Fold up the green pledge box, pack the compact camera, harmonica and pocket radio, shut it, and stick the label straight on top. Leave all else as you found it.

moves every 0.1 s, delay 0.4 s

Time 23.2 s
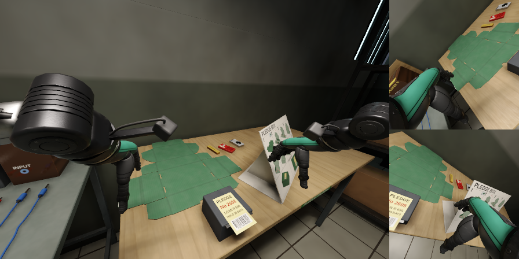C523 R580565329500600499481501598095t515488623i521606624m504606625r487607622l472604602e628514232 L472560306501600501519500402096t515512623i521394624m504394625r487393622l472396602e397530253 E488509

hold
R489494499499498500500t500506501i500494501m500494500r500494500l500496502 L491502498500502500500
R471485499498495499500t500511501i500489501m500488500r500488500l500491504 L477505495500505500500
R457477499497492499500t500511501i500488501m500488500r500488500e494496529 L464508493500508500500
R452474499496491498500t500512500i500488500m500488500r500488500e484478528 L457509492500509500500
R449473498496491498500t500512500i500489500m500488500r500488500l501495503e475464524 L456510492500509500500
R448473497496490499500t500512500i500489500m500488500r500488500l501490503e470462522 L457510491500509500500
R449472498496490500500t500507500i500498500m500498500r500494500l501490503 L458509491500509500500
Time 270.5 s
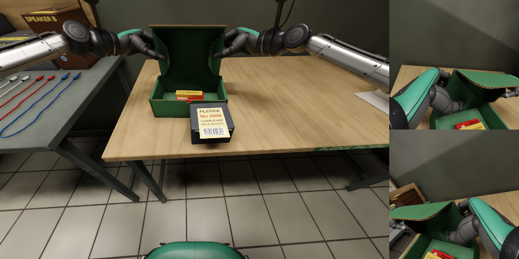C550 R523540369414549509501484599033t515519624i521567625m504566625r488566622l472569609e609535269 L479541370587549507499516401033t515481624i521431626m504433626r488433622l473431609e397530268 E500530

Rt502520496i500492497m500496499r500497499 Lt501491498i500511497m500506499r500505498l500503500
Rt501514497i500493498r500496498 Lm500506499l500504500
Rt500510498i500491498m500495499r500495498l500497500 Lt500493498i499510497m500505499l500504500
Ri500492498 Lt500494499i500507499r500499501l500503500
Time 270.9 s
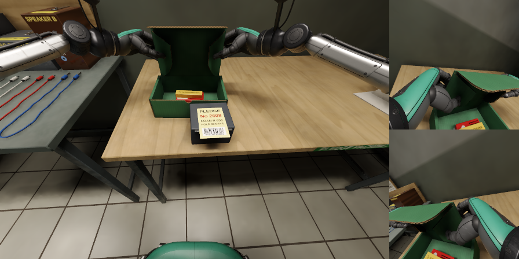C550 R523540369414549509501484599029t515520624i521565625m504565625r487562622l472563609e609535269 L479541370587549507499516401018t516469623i521436625m504436624r488437622l473436609e397530268 E500530

Rt500507499m500496500l500497500 Lt499496499i500505499m500502500l500502500
Rt500508498i499493498m500497500l500497500 Lt499495499m500502500r500499501l500502500
Rt500507499i499494499m500497500l500497500 Li500505499l500503500
Rt500505499i500495500l500497500 Lr500501500
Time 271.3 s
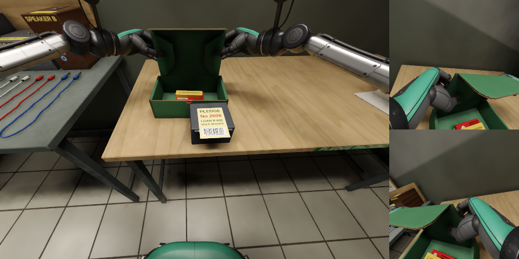C550 R522540369414549509501484599012t515532623i521559624m504560624r487559621l472561609e609534269 L479541369587549507499516401010t516466622i521442624m504441624r488441620l472440609e397530268 E500530

Rt500506499i500495499r501498500 L499500500t500494499m500502500
Rt500504499i500496499 Li499505499m500503500l500501500
Rt500506498i500494498m500496499l500497500 Lt500493499r500501500l500501500
L499500499t499493498i499506498m500503499l500502500
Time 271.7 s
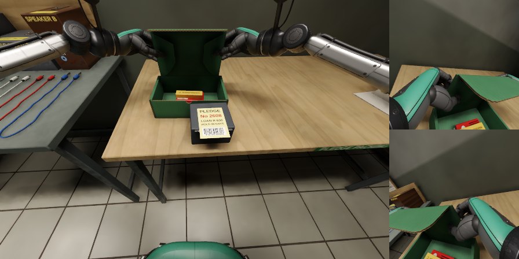C550 R522540369414549509501484599008t515533623i521557624m504557624r487558620l472557609e609534269 L479541369587549507499516401008t515466623i521443624m504442624r488440621l472443609e397530268 E500530

Lt499492498m501504499l500502500
Rt500508498i499494498m501496498r499501500 L499500500t499491497i500506498r500501500
Rt500509498 Lt500490497i500507498m500504499
Rt500510497i499493498m500495498 Lt500488496i500507498m500504498r500502499
